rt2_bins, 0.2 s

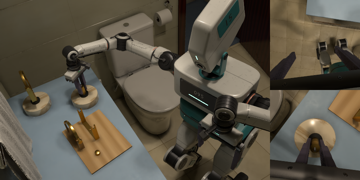R 364 -607 842, 0 0 -100, 96 28 0, 27. L 312 204 1004, 0 0 -100, 0 -100 0, 128. Base. Camera 838 450 1928, -43 -55 -72, -71 70 -11

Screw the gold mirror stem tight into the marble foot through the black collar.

0 128 128 128 128 128 42 254 128 128 128 128 128 128 0 128 128 128
